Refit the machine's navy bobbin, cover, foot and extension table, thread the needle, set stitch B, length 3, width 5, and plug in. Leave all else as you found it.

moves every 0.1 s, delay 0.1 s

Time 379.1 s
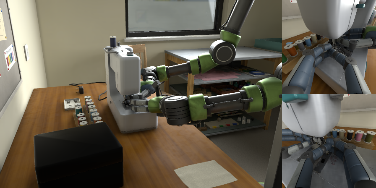C520 R484587468430516430429500571000t500499642i512501645m488501645e591548509 L492587451422521559562510578000t500504645i512497647m488498646e607547399

R508500503
R510499504
R508499504
hold
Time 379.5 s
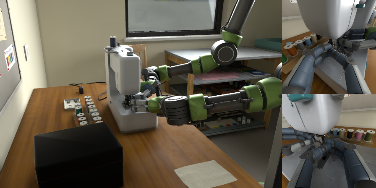C520 R486587469430516430429500570000t500499642i512501645m488501645e593548509 L492587451422521559562510578000t500504645i512497647m488498646e607547399

R500499501
R498499499
R497499499
hold
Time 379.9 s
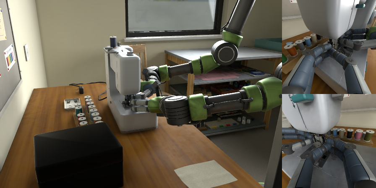C520 R487587469430516430429500570000t500499642i512501645m488501645e593548509 L492587451422521559562510578000t500504645i512497647m488498647e607547399

hold
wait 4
R500499499500501501500
R498499498
R497499497
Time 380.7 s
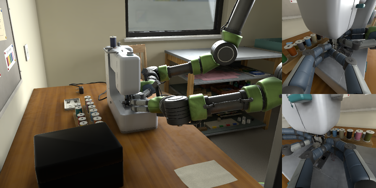C520 R486587469430516430429500571000t500499642i512501645m488501645e593548509 L492587451422521559562510578000t500504645i512497647m488498647e607547399

R497499497
R496499497
R496499497
hold
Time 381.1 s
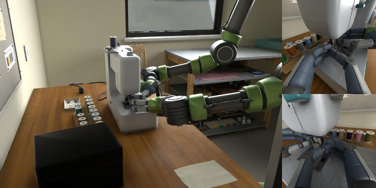C520 R485587468430515431430500571000t500499642i512501645m488501645e592548509 L492587451422521559562510578000t500504645i512497647m488498647e607547399

hold
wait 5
R499499499500501500500
R498499498500502500500
R496499497
